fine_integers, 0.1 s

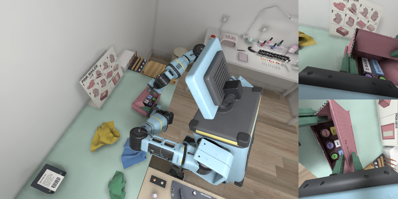R 561 -67 148, 42 0 -91, 91 1 42, 24. L 533 52 94, 97 3 -26, 4 -100 2, 2. Base. Camera 239 543 1037, 26 -50 -82, -83 -56 8
56057,-6748,14819,19688,19886,4334,2412,53332,5224,9418,-24855,-620,-19083,172,0,0,0

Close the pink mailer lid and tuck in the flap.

55968,-6705,14647,19755,19953,4360,1270,53365,5236,9439,-24834,-642,-19186,11,16,10,-5
